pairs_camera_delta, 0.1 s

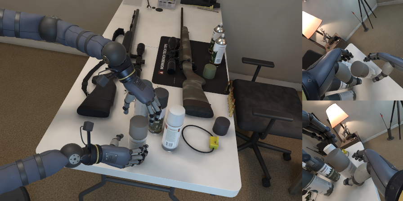R -64 146 973, 40 -23 89, 88 38 -29, 83, tips 15 -2 125, 21 96 125, 4 96 126, -12 98 122, -28 97 106. L -39 50 925, -10 75 65, -91 -33 24, 79, tips 15 1 125, 21 -93 125, 4 -93 125, -12 -94 122, -28 -94 107. Camera 879, 10 -75 -65

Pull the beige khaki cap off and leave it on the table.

R: position x=+10 y=-6 z=+24 rotation rx=-0.2 ry=+0.1 rz=+0.2 grip=-9 thumb thumb_x=+0 thumb_y=+13 thumb_z=+1 index index_x=+0 index_y=-6 index_z=+1 middle middle_x=+0 middle_y=-3 middle_z=+0 ring ring_x=+0 ring_y=-2 ring_z=+0 little little_x=+0 little_y=-1 little_z=+0 | L: position x=-2 y=+16 z=+14 grip=-8 thumb thumb_x=+0 thumb_y=-10 thumb_z=+1 index index_x=+0 index_y=+5 index_z=+1 middle middle_x=+0 middle_y=+4 middle_z=+0 ring ring_x=+0 ring_y=+2 ring_z=+0 little little_x=+0 little_y=+1 little_z=+0
